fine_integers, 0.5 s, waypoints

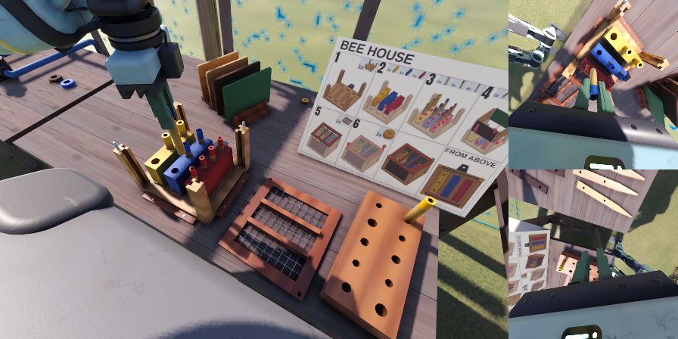R 440 -365 302, 0 0 -100, -86 -51 0, 14. L 385 309 241, 0 -1 -100, 87 50 0, 14. Base. Head 29 52. Camera 188 36 483, 55 30 -78, 48 -88 0
44006,-36519,30179,-27266,15606,57,1427,38473,30914,24147,15727,27097,-136,1385,0,0,0,5002,8989

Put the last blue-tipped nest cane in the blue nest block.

44013,-36521,30154,-27270,15609,54,1427,37564,34242,18937,15526,27297,-64,799,10,5,-2,4997,8987
